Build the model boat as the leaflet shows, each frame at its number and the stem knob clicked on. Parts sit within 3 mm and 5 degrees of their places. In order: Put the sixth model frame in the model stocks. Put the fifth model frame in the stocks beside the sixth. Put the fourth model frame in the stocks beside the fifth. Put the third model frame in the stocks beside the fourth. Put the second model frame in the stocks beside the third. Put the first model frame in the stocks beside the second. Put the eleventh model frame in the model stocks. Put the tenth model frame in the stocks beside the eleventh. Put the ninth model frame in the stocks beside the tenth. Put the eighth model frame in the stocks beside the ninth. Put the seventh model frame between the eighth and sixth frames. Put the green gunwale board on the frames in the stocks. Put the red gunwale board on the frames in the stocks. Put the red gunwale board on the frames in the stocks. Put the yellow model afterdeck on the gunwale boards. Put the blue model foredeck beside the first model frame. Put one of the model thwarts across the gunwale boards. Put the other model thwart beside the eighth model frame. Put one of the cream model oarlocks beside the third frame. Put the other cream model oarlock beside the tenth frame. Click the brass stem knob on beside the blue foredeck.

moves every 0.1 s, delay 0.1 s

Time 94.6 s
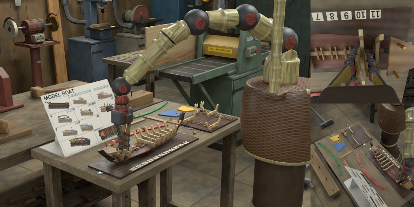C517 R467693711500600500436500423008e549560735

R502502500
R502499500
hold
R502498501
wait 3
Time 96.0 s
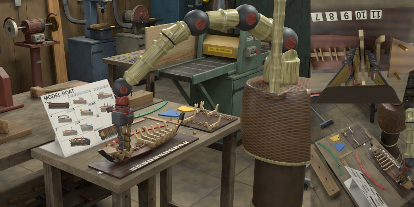C517 R468694711500600500436500423018e549560735

hold
R502494501
R502488501
R502480502500500501504
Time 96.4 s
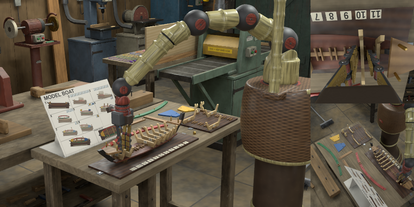C517 R468694711500600500436500423023e549560735

R503475503500501500500
R508475513500503500500
R513479527500507500500
R518484539500510500500
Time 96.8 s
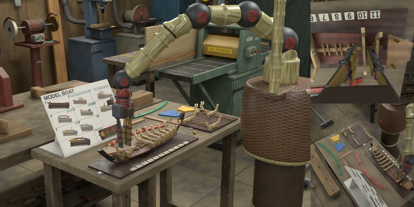C517 R469685714499600500435499424026e551552736

R521488547500511499500
R524491550500512499500
R525493550500513500500
R526495549500513500500
